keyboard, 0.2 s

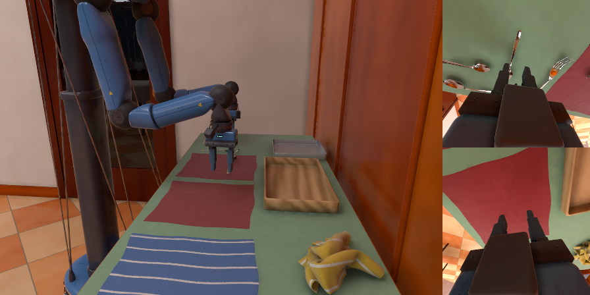R -1 359 971, 0 100 0, 98 0 -22, 45. L 47 404 1576, 0 100 0, 0 0 -100, 30. Base. Camera 468, 0 29 96, 100 1 0

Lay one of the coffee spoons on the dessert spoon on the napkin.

L> f9 w7 e3
